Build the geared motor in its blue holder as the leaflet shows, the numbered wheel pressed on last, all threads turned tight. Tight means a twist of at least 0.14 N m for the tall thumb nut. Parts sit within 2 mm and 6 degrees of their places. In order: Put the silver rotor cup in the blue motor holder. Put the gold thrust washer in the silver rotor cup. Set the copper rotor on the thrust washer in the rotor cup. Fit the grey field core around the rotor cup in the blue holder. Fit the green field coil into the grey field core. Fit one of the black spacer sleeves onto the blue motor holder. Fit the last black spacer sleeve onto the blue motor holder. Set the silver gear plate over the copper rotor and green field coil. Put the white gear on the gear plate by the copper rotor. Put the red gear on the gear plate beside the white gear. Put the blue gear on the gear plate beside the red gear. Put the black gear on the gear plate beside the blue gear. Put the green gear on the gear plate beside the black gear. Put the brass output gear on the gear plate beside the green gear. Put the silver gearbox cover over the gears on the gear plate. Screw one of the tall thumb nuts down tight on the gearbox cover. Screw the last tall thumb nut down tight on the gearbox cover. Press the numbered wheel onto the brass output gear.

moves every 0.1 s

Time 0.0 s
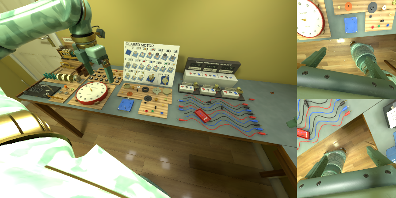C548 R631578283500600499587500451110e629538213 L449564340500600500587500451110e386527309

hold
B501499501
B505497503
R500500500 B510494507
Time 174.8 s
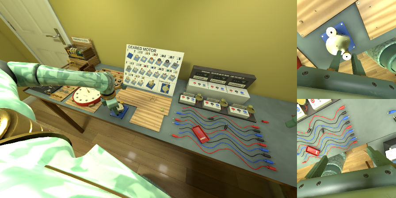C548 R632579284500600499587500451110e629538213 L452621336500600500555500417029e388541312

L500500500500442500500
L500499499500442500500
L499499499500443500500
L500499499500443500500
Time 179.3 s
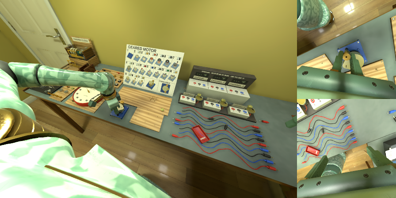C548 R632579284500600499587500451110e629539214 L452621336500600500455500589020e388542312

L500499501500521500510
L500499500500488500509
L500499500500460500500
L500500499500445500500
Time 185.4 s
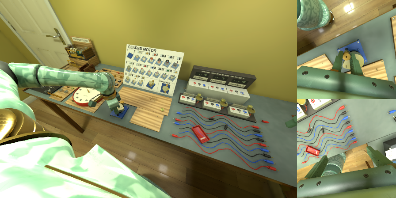C548 R632579284500600499587500451110e629538213 L452621336500600500455500589020e388542312

L500499500500521500510
L500499500500488500509
L500499500500460500500
L500500500500445500500e500497501
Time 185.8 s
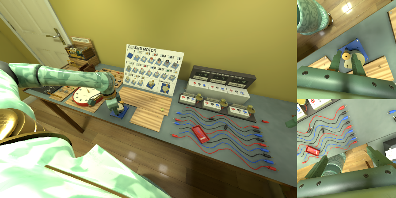C548 R632579284500600499587500451110e629538213 L452621336500600500448500586029e388542312

L499500499500442500500
L500499500501442500500
L500500499500443500500
L500500499500443500500
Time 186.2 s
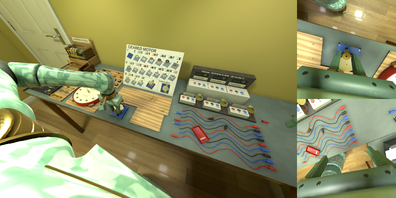C548 R632579284500600499587500451110e629539213 L452621336500600500402500520029e388542312

L499500500500442500500
L500499500500442501500
L500499500500443501500
L500500499500443500500
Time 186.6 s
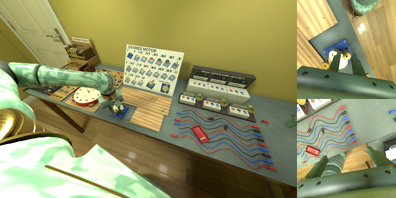C548 R632579284500600499587500451110e629539213 L452621336500600500419500442029e388542312

L500500499500443500500e500497501
L500499500500442500500
L500499501500442500500
L499500499500443500500
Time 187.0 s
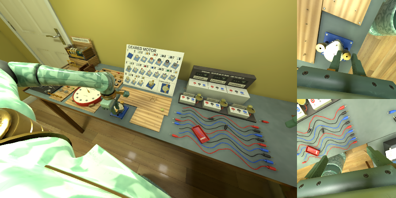C548 R632579284500600499587500451110e629539213 L452621336500600500487500401029e388541312

L499500499500443500500
L500499500500443500500
L500499500500442500500
L500500500500442500500
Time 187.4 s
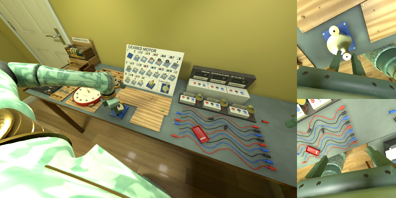C548 R632579284500600499587500451110e629539213 L452621336500600501564500423029e388542312

L500500499500443500500
L500500500500443500500e501497502
L500499499500443500500
L500499500500442500500
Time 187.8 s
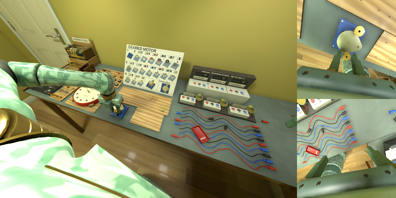C548 R632579284500600499587500451110e629539213 L452621336500600501600500494029e388541312

L500500499499442500500
L500500500500443500500
L500500500500446500500
L500500499500460500500
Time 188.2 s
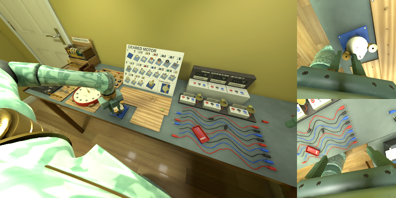C548 R632579284500600499587500451110e629539213 L452621336500600500573500568029e388541312

L499500499500476500500
L499499500500489500500
L500499500
hold
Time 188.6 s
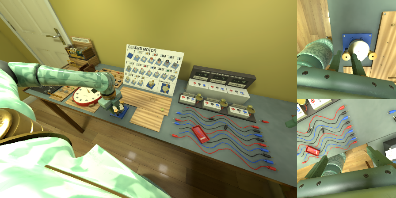C548 R632579284500600499587500451110e629539213 L452621336500600500556500583029e388541312

hold
hold
hold
L500500500500523500471
L500500500500546500500
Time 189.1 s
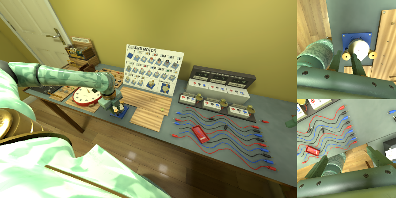C548 R632579284500600499587500451110e629539213 L452621336500600500565500576024e388541312

L499500500500557500500e500498501
L500500500500557499500
L500500500500557499500
L500500500500557499500
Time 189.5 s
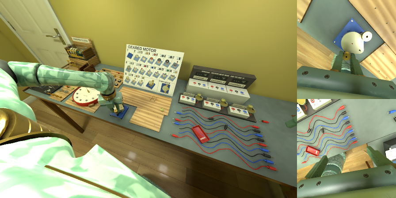C548 R632579284500600499587500451110e629538213 L452621336500600500600500505020e388541312

L499500500501558500500
L499499500501558500500
L499499500500558500500
L499499500500558500500
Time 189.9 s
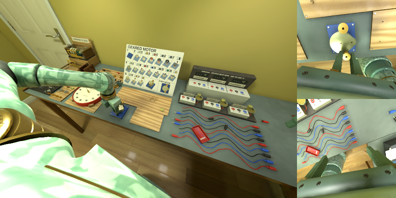C548 R632579284500600499587500451110e629538213 L452621336500600500571500430020e388541312

L499499500500557500500e500497501
L499499500500557500500
L499499500500557500500
L499499500500557500500
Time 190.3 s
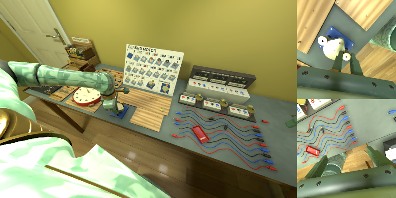C548 R632579284500600499587500451110e629538213 L452621336500600500498500400020e388541312

L499499500500558500500
L499499500500558500500
L499499500500557500500
L499499501500557500500
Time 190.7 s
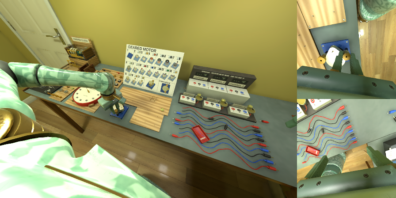C548 R632579284500600499587500451110e629538213 L452621336500600500425500434020e388542312

L499499501500557500500
L499499501500557500500
L499499501500557500500e500497501
L499499501500558500500
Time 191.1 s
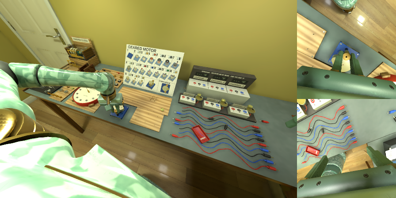C548 R632579284500600499587500451110e629538213 L452621336500600500400500509020e388542312

L499499501500558499500
L500499501500558499500
L500499501500557499500
L500499501501555499500
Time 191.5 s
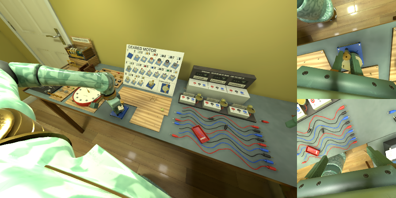C548 R632579284500600499587500451110e629538214 L452621336500600500439500579020e388542312

L500499500501541499500
L500499500500520500510
L500499500500488500509
L500499500500460500500
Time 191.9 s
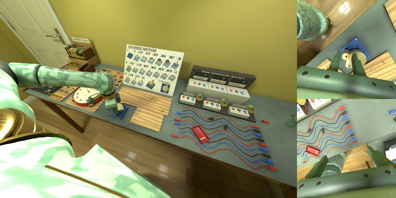C548 R632579284500600499587500451110e629538213 L452621336500600500464500593030e388542312

L499500500500445500500
L499500500500442500500
L500500499500442500500e500497501
L500499499500443501500
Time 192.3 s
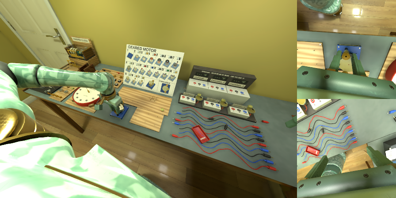C548 R632579284500600499587500451110e629538213 L452621336500600500408500539029e388542312

L500499500500443501500
L500500500500443500500
L500500500500443500500
L500499499500442500500
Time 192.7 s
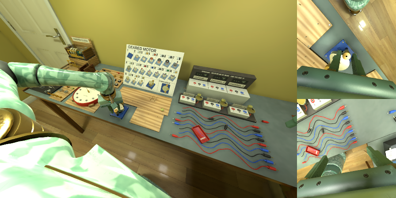C548 R632579284500600499587500451110e629538213 L452621336500600500408500460029e388542312

L500499499500442500500
L500500500500443500500
L500500500500443501500
L500500500500443501500e500497502
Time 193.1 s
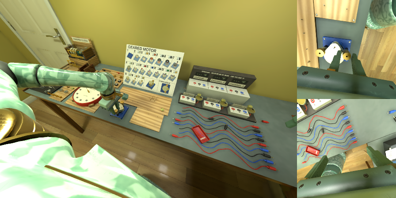C548 R632579284500600499587500451110e629538213 L452621336500600500467500406029e388542312

L500499499500442500500
L500499500500443500500
L499500499500443500500
L500500500500442500500
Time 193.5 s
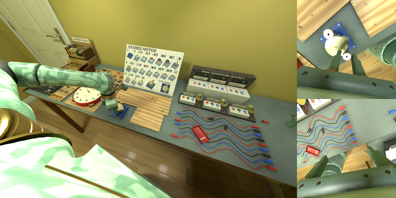C548 R632578284500600499587500451110e629538213 L452621336500600500547500411029e388541312

L500499500500442500500
L500499500500443500500
L500500499500443500500
L500500499500442500500e501496502
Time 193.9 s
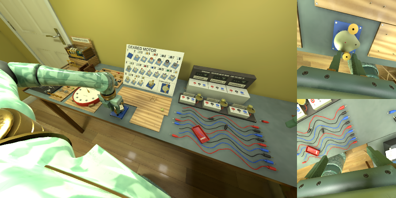C548 R632579284500600499587500451110e629538213 L452621336500600500597500474029e388542312

L500500500500442500500
L500499501500443500500
L499500499500443500500
L499499499500445500500
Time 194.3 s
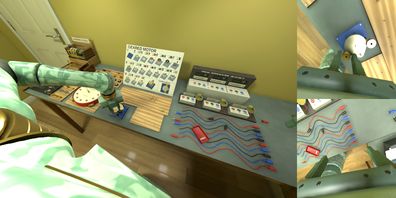C548 R632579284500600499587500451110e629538213 L452621336500600500585500553029e388541313

L500500499500460500500
L500500500500476500500
L500500500500490500500
L500500500500497500500
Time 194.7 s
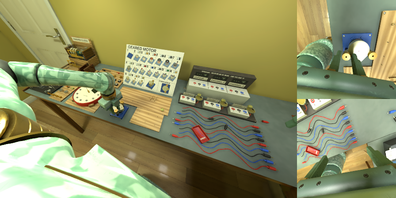C548 R632579284500600499587500451110e629538213 L452621336500600500556500583029e388541312

hold
hold
L500499499500523500471
L500499499500546500500
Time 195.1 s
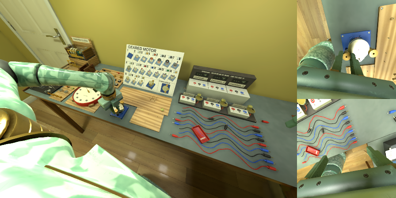C548 R632579284500600499587500451110e629538213 L452621336500600500572500569020e388541313

L500499500500556499500
L500499500500557499500
L500499500500557500500
L500499500501558500500
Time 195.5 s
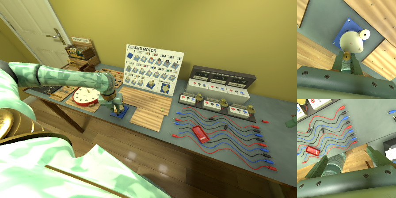C548 R632579284500600499587500451110e629538213 L452621336500600500600500495020e388542312

L499499500500558500500e500497501
L499499500500558500500
L499499500500557500500
L499499500500557500500
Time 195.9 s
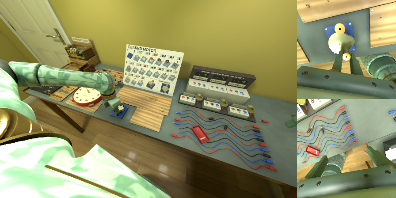C548 R632579284500600499587500451110e629539213 L452621336500600500564500423020e388541313

L499499500500557500500
L499499500500557499500
L499499500500558499500
L499499500500558500500
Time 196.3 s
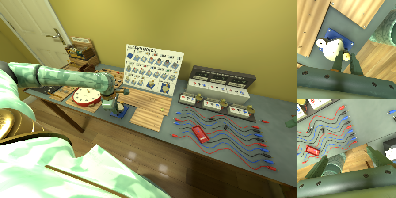C548 R632579284500600499587500451110e629539213 L452621336501600500488500401020e388542312

L499499500500557500500
L499499500500555500500
L499499500501542500500
L499499500501529500500e501498501
